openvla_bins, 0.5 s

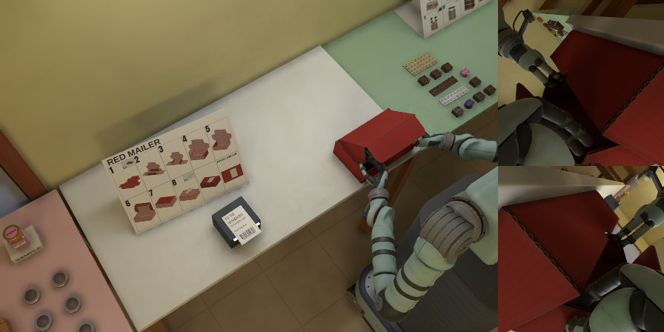R 552 -135 1803, -58 -73 37, -82 51 -27, 0, tips 12 35 104, 18 45 105, 1 44 105. L 387 -11 1734, -58 -72 38, -81 51 -27, 19, tips 12 -23 104, 17 -55 105, 3 -55 105. Base. Camera 2404, -1 -49 -87

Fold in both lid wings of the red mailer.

128 128 128 128 128 128 0 128 128 128 128 128 128 128 128 128 106 172 92 112 147 120 166 128 142 128 128 114 128 128 114 128 128 128 128
